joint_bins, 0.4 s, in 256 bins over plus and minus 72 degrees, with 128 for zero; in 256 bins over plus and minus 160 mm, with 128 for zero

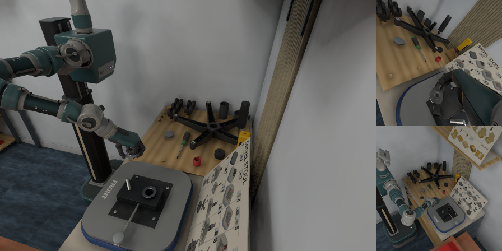R joints 28 101 -54 126 81 -26 1, 386 -317 872, 0 -1 -100, 87 50 0, 36, tips 15 18 124, 24 70 125, 6 69 125, -10 42 56, -22 42 51. Torso joints 667. Base. Camera 741 -842 1429, -20 80 -57, 97 25 2

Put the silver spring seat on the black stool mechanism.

139 129 129 104 175 112 79 56 128 128 128 128 128 128 128 128 128 128 128 128 128 128 128 128 128 128 128
